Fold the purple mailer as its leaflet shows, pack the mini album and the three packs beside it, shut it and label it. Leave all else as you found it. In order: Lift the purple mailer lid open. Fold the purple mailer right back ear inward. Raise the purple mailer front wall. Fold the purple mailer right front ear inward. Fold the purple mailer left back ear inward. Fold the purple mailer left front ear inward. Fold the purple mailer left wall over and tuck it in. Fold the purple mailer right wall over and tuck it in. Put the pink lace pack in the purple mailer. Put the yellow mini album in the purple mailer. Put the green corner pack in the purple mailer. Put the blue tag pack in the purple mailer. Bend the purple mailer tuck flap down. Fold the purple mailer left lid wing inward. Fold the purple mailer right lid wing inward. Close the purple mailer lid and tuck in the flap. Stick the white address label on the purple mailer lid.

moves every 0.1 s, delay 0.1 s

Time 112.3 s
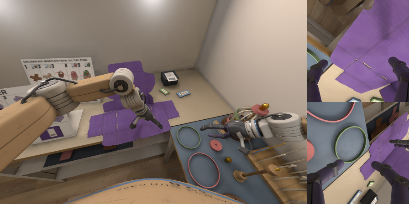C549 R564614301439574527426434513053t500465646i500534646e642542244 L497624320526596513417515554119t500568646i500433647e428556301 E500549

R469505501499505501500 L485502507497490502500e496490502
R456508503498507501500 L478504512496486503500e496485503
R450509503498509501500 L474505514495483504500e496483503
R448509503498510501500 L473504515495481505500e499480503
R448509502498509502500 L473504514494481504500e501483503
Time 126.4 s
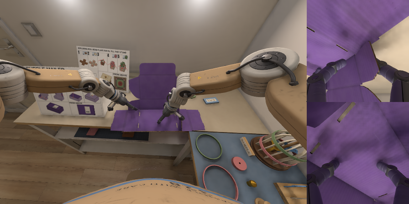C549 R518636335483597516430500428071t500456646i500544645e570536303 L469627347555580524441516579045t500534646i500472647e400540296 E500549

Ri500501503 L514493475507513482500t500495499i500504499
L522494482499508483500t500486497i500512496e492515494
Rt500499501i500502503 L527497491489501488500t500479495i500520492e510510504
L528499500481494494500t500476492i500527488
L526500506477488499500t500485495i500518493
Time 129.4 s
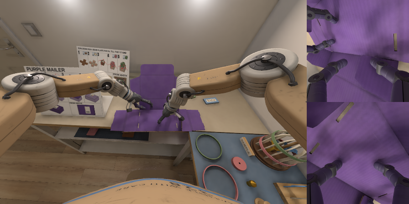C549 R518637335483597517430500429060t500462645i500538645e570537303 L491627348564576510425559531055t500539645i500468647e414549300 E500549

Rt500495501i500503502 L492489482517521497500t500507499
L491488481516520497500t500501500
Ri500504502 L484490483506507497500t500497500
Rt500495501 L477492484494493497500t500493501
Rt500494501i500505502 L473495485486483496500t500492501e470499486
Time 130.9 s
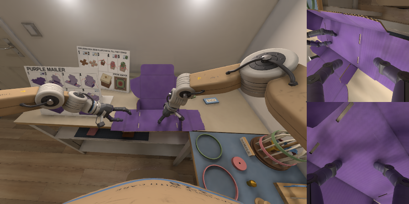C549 R518637335484597517430500429060t500462645i500538645e571537303 L459620324564574519428567480059t500538646i500463647e376546277 E500549

hold
hold
L502499499500500500500
L501498499
L501499498
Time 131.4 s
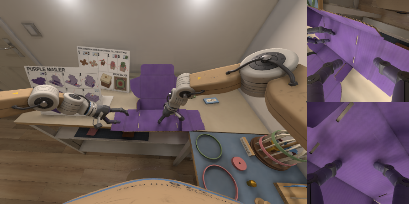C549 R518637335484597517430500429060t500462645i500538645e571537303 L459620323564574519429567479059t500538646i500463647e375546276 E500549

L501500487
L501503471
L502505458
L505506452e488503482
L520506470500497500500
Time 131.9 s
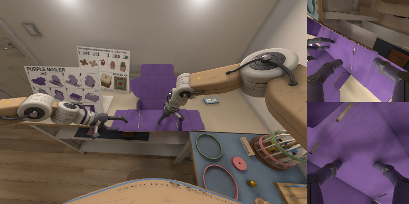C549 R519637335484597517430500429060t500461645i500538645e571537303 L459622308564574520429567479059t500538646i500463647e371547269 E500549

L536506496500494500500
L534500516499495500500
L521493526t500497500i500503500
L512490530500502500500t500494499i500508499
L513492531501506500500t500487498i500519496
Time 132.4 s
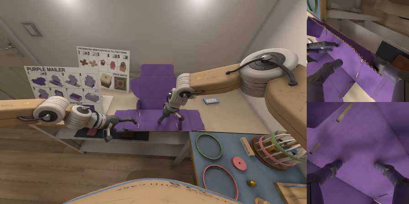C549 R518637335484597517430500429060t500462645i500538645e571537303 L472622315563574522430567475056t500537646i500465646e380549280 E500549

L520498526501511500500t500480495i500527492
L527502521500515501500t500480495i500526492
L532506510500517502500t500492498i500509498e536497527
L533507501500515504500t500493500i500504501
L529509491500511505500t500509505i500483507
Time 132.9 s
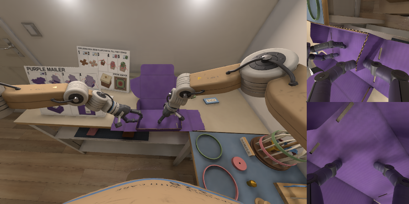C549 R518636335484597517430500429060t500462645i500538645e571537303 L485623323565576506424565493013t500518642i500488642e396547293 E500549

L526509485500508504500t500510505i500482506
L523509481500505503500t500511505i500483505
L518507481500502503500t500506502i500494501
L512504487i500502500
L505501495i500504499
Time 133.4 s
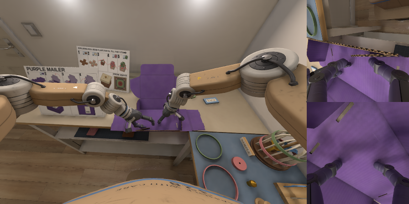C549 R518636335483597517430500429060t500462645i500538645e570537303 L495628316560580501420560500041t500530648i500473647e405549297 E500549

Lt500499499i500504499
L500499500t500503499i500497499
L493494506500499499500t500517499i500484500
L484489513500498497500t500533497i500472500
L475486514500495496500t500544494i500465500
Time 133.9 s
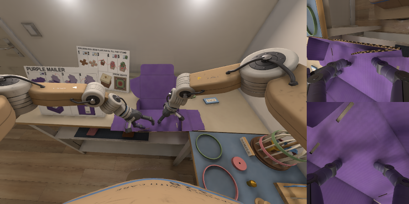C549 R518636335483597517430500429060t500462645i500538645e570537303 L492626318562579501421562499069t500546647i500461647e402549296 E500549

L468486512500492496500t500539494i500469500
L464488503501488495500t500516499i500478499e461496477
L462491494501486495500t500499503i500487499
R503500498500501499500t500489501i500510502 L467496483501486495500t500494504
R503491498499504499500t500482502i500520503 L473501476501487496500i500498500
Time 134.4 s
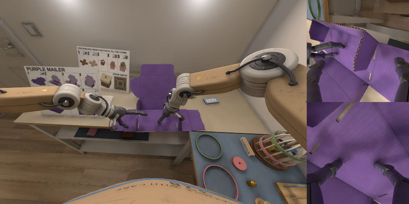C549 R519636335484597517429501429065t500457646i500539646e571536303 L474621318566573516429568484126t500576645i500426647e383548283 E500549

R500489498499512499500t500478500i500524501 L477503473501488496500t500499501
R498490500499521499500t500482499i500521499 L477504471501488496500
R497494500499526499500 L477507472502487496500t500499500
R497496501499528499500t500494499 L477511476502487496500
R497496502499528499500t500497500 L477516481503487495500
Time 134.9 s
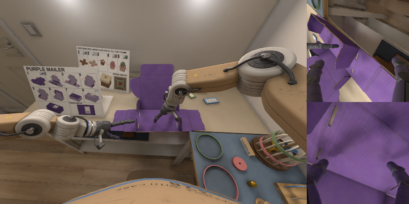C549 R518633335492598519409500458117t500433646i500567647e567537303 L462625306566568533439573471126t500574646i500426647e368553263 E500549

R497496502498528499500t500499500e480504497 L477521485504487494500
R497497501498526499500e480503496 L477525488505487493500
R498497501499523500500 L478526490505487494500
R499498500500515500500 L478527491505487494500
L478527492505486494500
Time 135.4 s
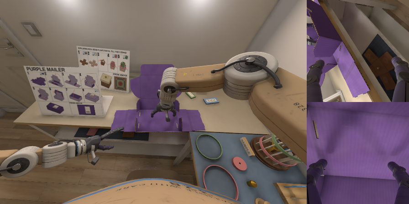C549 R516632336500598518400500499118t500432646i500567647e559538302 L449637300563558552455581464126t500574646i500426647e365560249 E500549

L481527492506486494500
L483529493507484494500
L488531496508482494500e521544496
L493531499508480494500e529550495
L497530501508480495500
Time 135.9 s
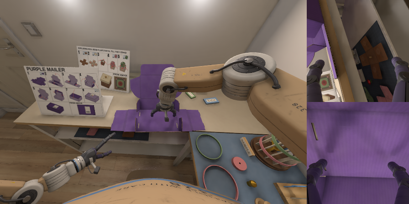C549 R516632336500598518400500500118t500432646i500567647e559539302 L440654299548543576477590464126t500574646i500426647e373578246 E500549

L499527501507481495500
L501517500505487497500
L502506500
hold
L502499500500499500500
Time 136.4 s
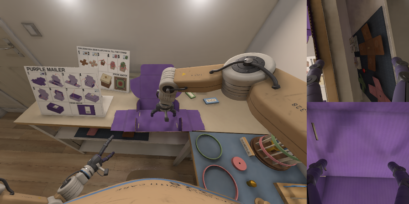C549 R516632336500598518400501499118t500432646i500567647e559539302 L439660300538537585485593466126t500574646i500426647e383591241 E500549

hold
hold
hold
R502499499
L502498501
hold
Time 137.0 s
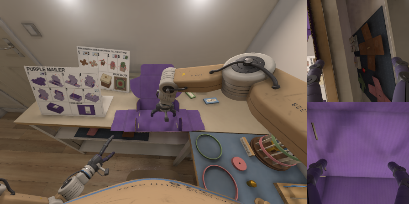C549 R516632336500598518400501499118t500432646i500567647e559539302 L440660300537537585485593466126t500574646i500426647e383591241 E500549

hold
hold
R501505499 L502503507
R501513499 L504506516
R501517499 L506504522
